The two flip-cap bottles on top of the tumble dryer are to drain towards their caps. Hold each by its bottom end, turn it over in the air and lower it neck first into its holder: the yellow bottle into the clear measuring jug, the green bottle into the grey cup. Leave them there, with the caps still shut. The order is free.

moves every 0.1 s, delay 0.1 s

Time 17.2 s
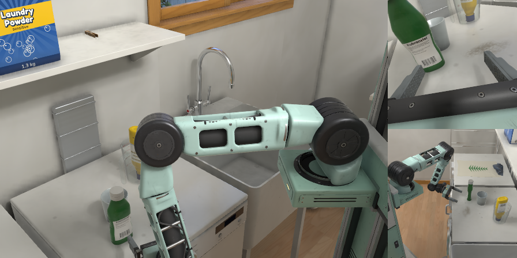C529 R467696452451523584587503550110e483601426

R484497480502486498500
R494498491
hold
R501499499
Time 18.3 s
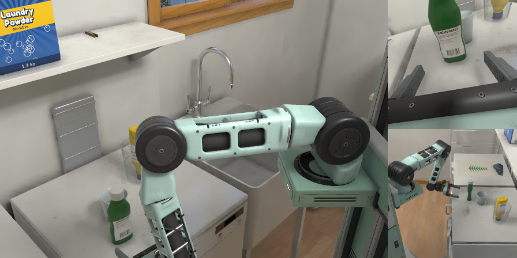C529 R461695446438522576577500563110e484600419

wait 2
R493502509
R485506520
R477509530501501501500
R475509532e498508520
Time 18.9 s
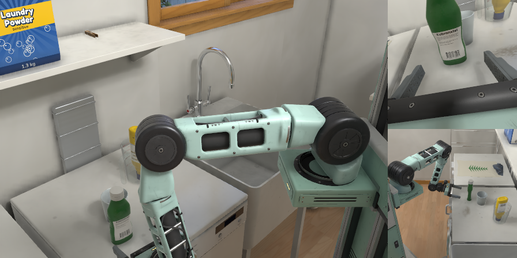C529 R459696448438522576578500563110e483600421

R475508531e498508522
R480507527
R485505520
R490502513
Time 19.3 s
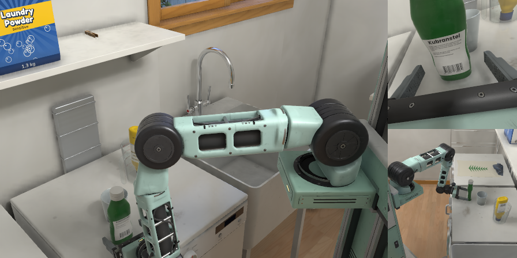C529 R449700460439521576578500562110e483604429

R496501506
hold
hold
hold
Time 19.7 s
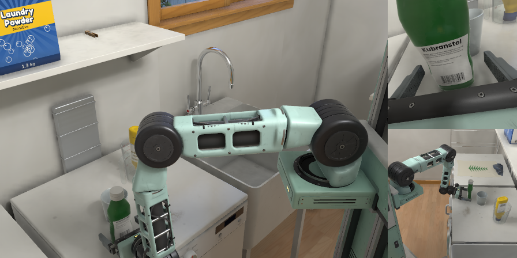C529 R445701465439521576578500563110e482604431

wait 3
R500499498
hold
R501499499
hold
hold
R501498500500500501460
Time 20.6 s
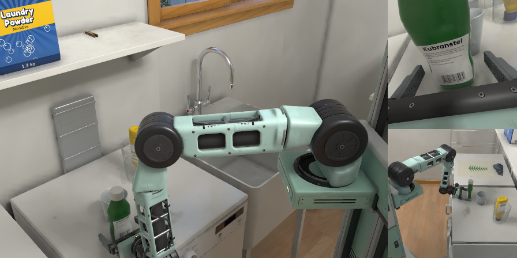C529 R445701465439521576578500563110e482604430

R501498500500500501460
R501499499500500500460
hold
hold
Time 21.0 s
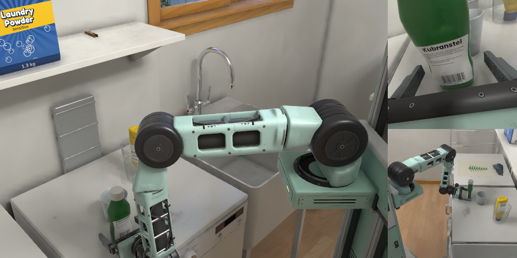C529 R445701465439521576578500563107e482604430

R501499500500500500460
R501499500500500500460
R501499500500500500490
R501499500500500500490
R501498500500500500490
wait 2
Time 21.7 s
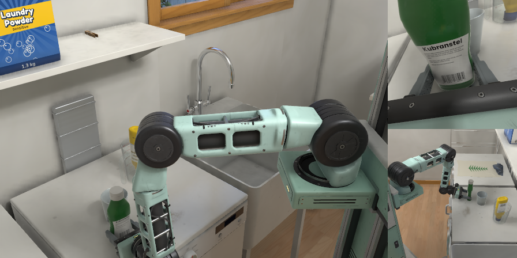C529 R445701465439522576578500563064e482604430

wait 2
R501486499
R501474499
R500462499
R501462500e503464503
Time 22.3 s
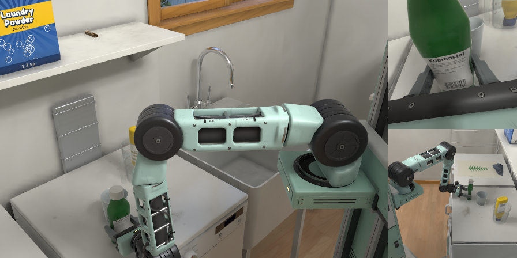C529 R445695465439521576578500563065e482599430

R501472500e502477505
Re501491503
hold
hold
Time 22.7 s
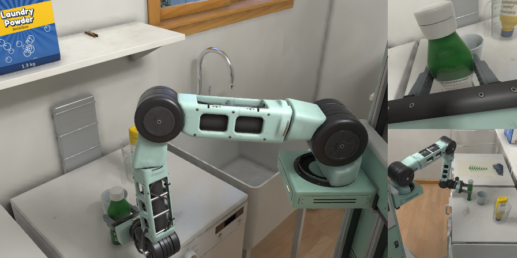C529 R445686465439521576578500563066e483589431

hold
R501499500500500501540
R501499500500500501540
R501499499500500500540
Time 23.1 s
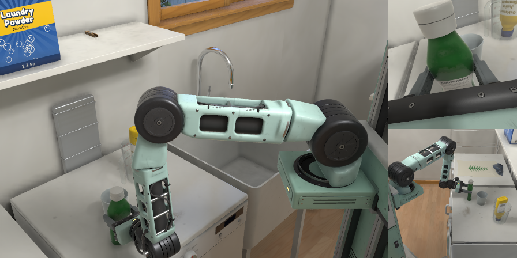C529 R445686465439521576578500563065e483589431

R501499499500500500536
hold
hold
hold
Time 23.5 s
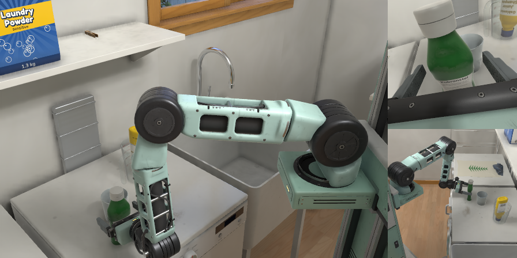C529 R445686465439521576578500563105e483589431

hold
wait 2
R502511499
R503523498500499500500
R502531498500498500500
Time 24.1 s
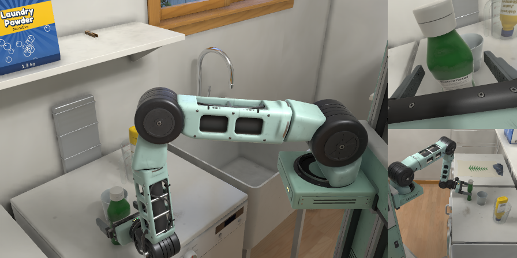C529 R445688465439521576578500563110e483591431

R501529499501498500500e498531500
R500523500500498500500
R499515501
R499507501
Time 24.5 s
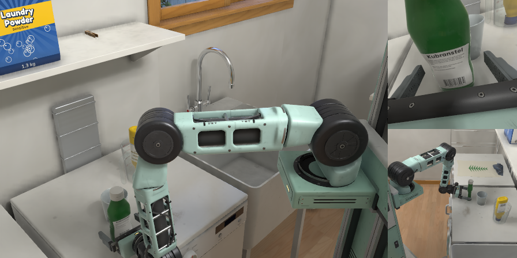C529 R445699465437521575576500564110e482602430

hold
hold
R501498500
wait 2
R501499499500500500460
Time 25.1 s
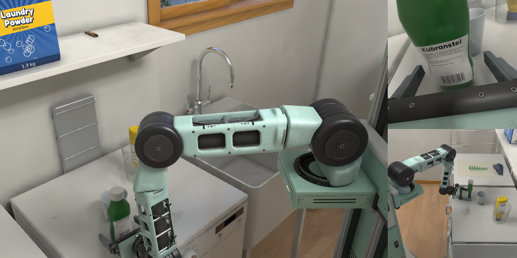C529 R445702465437521574576500565110e482604431

R501499499500500500460
R501499499500500500460
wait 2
R501499500501500500460
R501499500501500500460
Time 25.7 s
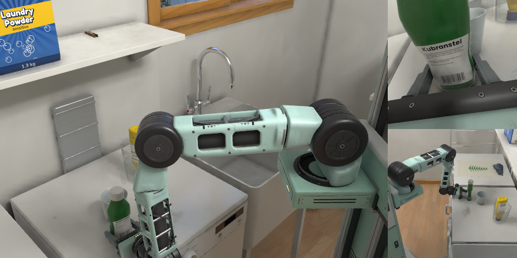C529 R445702465437521574576500565070e482604431

R501499500500500500460
R501498500500500501460
R501498500500500501490
R501498499500500500490
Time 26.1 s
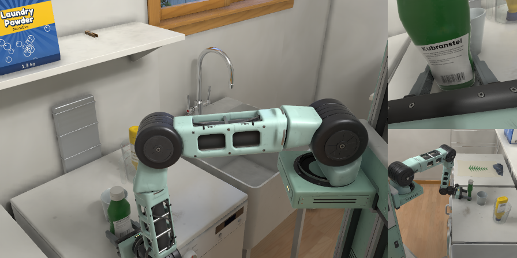C529 R445702465437521574576500565065e482604430

R501498499500500500490
hold
hold
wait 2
R501486500
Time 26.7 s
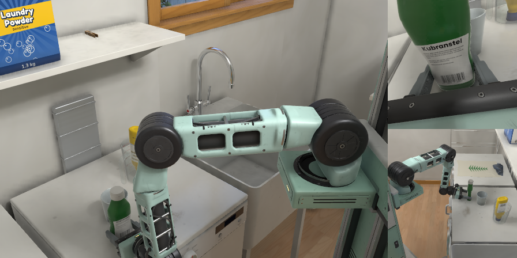C529 R445702465437521574576500565065e482604430

R501474500
R501463499
R501461499e503463503
R501472499
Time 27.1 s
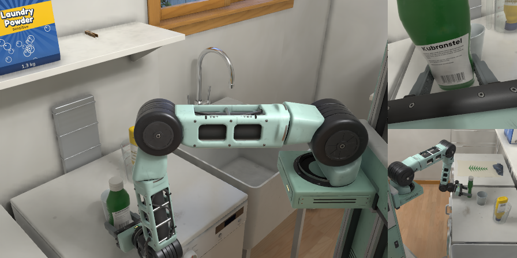C529 R445691465436521574576500565065e483596430

R501488500
hold
hold
hold
R500491501506497496500
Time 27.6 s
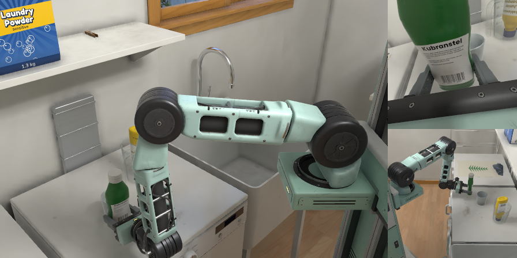C529 R445687465437521574576500565065e483589431

R499484503512494490500
R498478506519492485500
R498477510523491482500
R497477512526490481500e502492489
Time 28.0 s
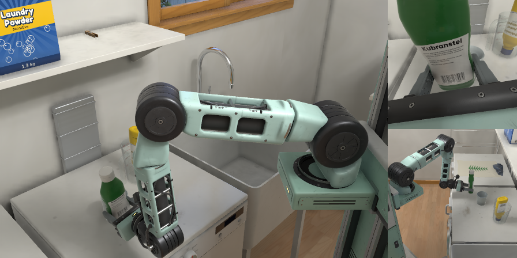C529 R444681467433517572568476569065e484586428

R497478512527490482500
R497478512528491483500
R497479512529491483500
R497479512529492484500
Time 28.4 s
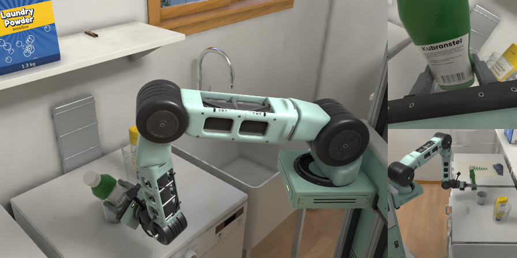C529 R442672472427508568548435559065e485583422

R497479513530493484500
R497479512530494484500e502504487
R497479511531495485500e502505486
R497480511531496485500e502507486
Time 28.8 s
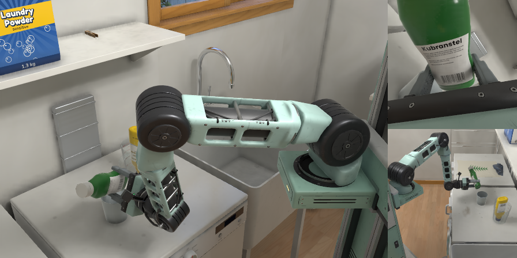C529 R440665477421499561524407529065e486584416

R497480511531496485500
R498480510530497485500
R498481509530497485500
R498481509531498486500
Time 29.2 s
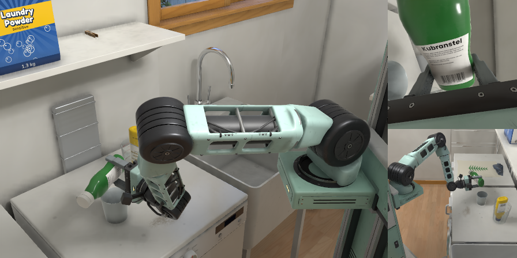C529 R439657482417491555502401487065e487587409

R498482509531498486500e502512488
R497482507531498486500
R498482507531499486500
R498483506532499486500
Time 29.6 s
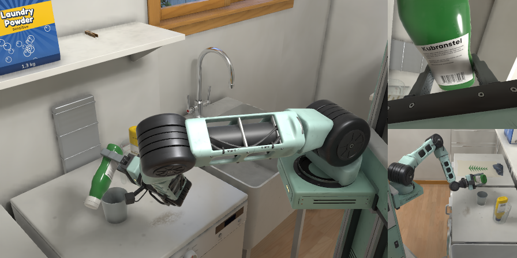C529 R437651485413486547484418445065e488592404

R499484506532500487500e504520487
R499486505532500488500e503523490
R498487503532500489500e504525490
R499489503533500490500e505531490
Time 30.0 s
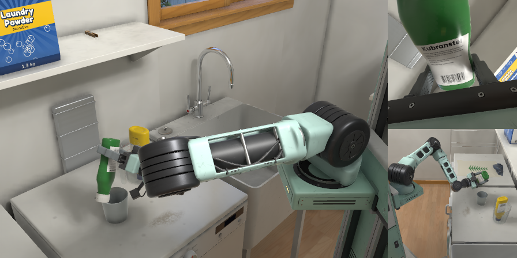C529 R436645488410483539472454416065e489601398

R499494501532501491500e506536493
R500499501526501494500e505531496
R500503500518501496500
R501503499510500498500
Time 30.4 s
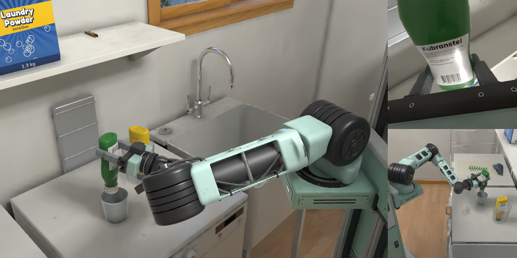C529 R435644488408480533468492406065e492613395

hold
hold
R502498500
hold
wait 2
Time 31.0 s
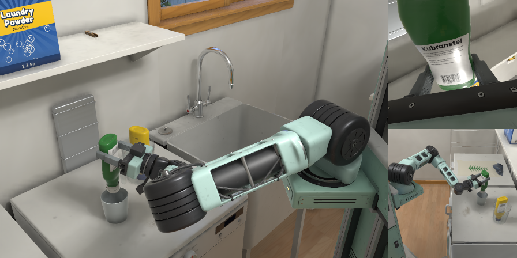C529 R435645488407479531468500405065e492617395

R501498500
hold
hold
R502498500
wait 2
R501513499
R501529499e501519506
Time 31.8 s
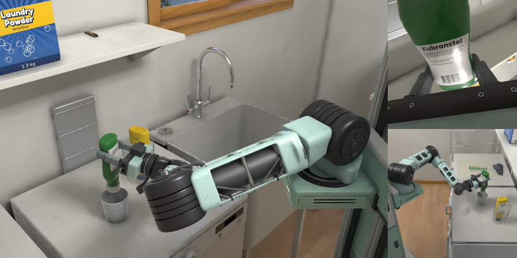C529 R435645489407479531468500405065e492617395

R501543500e502528510
R501547500e503530511
R502544499e504528511
R502535499
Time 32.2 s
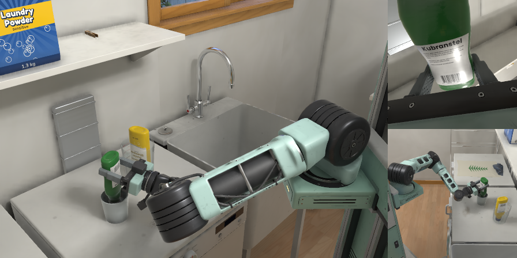C529 R435660489407478531468500405065e493627398

R501522499
R501512500
R501504500
hold
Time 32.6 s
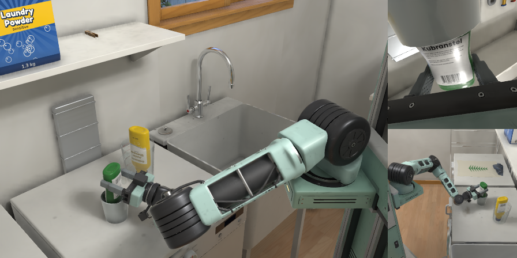C529 R435670489407478531468500405065e494634401

hold
R502502500500500499540
R502502500500500499540
R502502500500500499540
R502502500500500499540
R501499499500500500521
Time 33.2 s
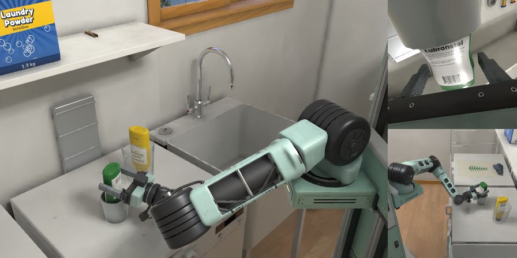C529 R435671489407479531468500405103e494634401

hold
hold
hold
hold
hold
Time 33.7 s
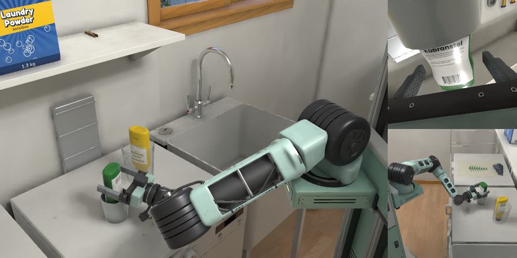C529 R435671489407479531468500405107e494634401

hold
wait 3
R513497496
R525494491
R538490487e506498484
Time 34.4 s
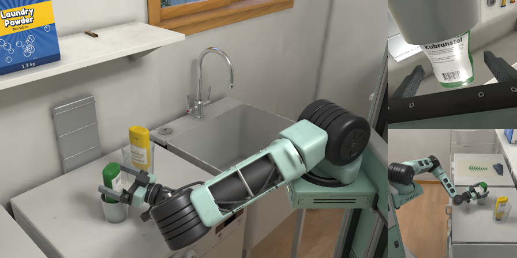C529 R438671488407479531468500405110e495634400

R544486485e506495482
R547480484e506493481
R544476485e507494482
R535477488e505493486
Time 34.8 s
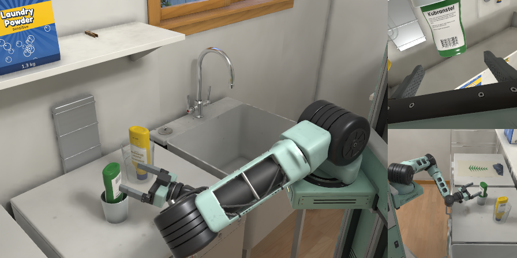C529 R453666483407479531468500405110e497633393

R525481491
R513488495
hold
hold
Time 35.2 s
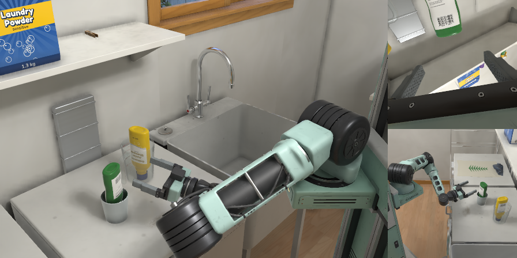C529 R464659479407479531468500405110e499630388

hold
hold
hold
hold
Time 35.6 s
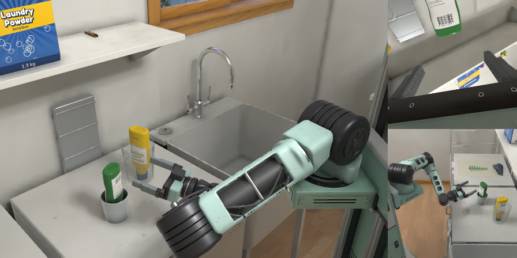C529 R464659479407479531468500405110e499630388

hold
hold
hold
hold
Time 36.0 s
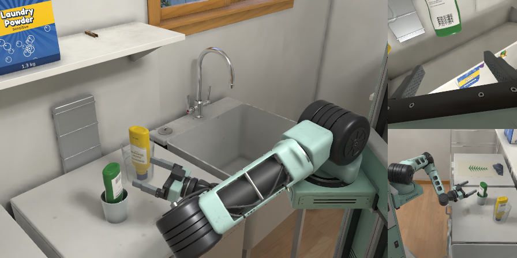C529 R464659479407479531468500405110e499630388

done
